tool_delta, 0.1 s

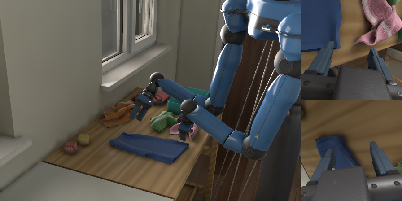R -42 793 1661, -45 85 -26, 46 48 75, 70. L 207 793 1523, 7 81 58, 47 -54 70, 70. Base. Camera 875, 2 39 92, 100 -4 0

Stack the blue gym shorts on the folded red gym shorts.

R506503480500500500500 L504505484500500500500 B500500500
